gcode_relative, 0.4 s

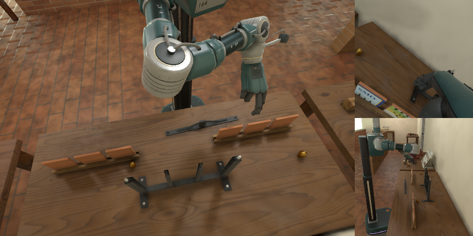R 420 -1 245, 0 0 -100, 95 -30 0, 96, tips 15 -12 123, 23 106 124, 6 106 125, -10 40 66, -21 39 60. Base. Camera 639 -394 775, -45 21 -87, 48 88 -3

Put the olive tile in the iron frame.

G91 G1 X15.6 Y-29.5 Z-47.9 A0.0 B0.0 C0.0 S75.4
M100 (thumb) 0.3 14.4 1.1
M100 (index) 0.5 -17.9 1.4
M100 (middle) -0.1 -14.6 0.0
M100 (base) 0.3 -0.1 0.0
